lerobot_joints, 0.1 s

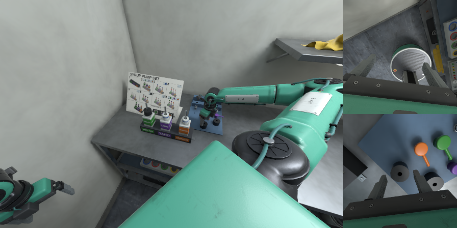R joints 72 98 -94 116 -98 69 15, 370 -552 61, 1 0 -100, 9 -100 0, 62. L joints 53 53 -59 129 73 -103 68, 437 232 119, 0 0 -100, 0 -100 0, 110. Torso joints 675. Base. Head -40 44. Camera 117 -53 629, 55 -46 -70, -64 -77 0
{"right_j1.pos": 72.2, "right_j2.pos": 98.1, "right_j3.pos": -94.4, "right_j4.pos": 116.4, "right_j5.pos": -97.9, "right_j6.pos": 68.7, "right_j7.pos": 14.7, "right_grip.pos": 57, "left_j1.pos": 53.3, "left_j2.pos": 53.2, "left_j3.pos": -59.2, "left_j4.pos": 128.7, "left_j5.pos": 73.2, "left_j6.pos": -103.0, "left_j7.pos": 67.8, "left_grip.pos": 100, "t1.pos": 674.5, "forward.pos": 0.0, "left.pos": 0.0, "turn_left.pos": 0.0, "pan.pos": -39.5, "tilt.pos": 44.2}

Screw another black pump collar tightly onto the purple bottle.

{"right_j1.pos": 71.1, "right_j2.pos": 97.4, "right_j3.pos": -95.3, "right_j4.pos": 115.9, "right_j5.pos": -98.7, "right_j6.pos": 66.9, "right_j7.pos": 15.1, "right_grip.pos": 57, "left_j1.pos": 53.3, "left_j2.pos": 53.1, "left_j3.pos": -59.2, "left_j4.pos": 128.7, "left_j5.pos": 73.2, "left_j6.pos": -103.0, "left_j7.pos": 67.8, "left_grip.pos": 100, "t1.pos": 674.4, "forward.pos": 0.0, "left.pos": 0.1, "turn_left.pos": 0.0, "pan.pos": -39.5, "tilt.pos": 44.2}
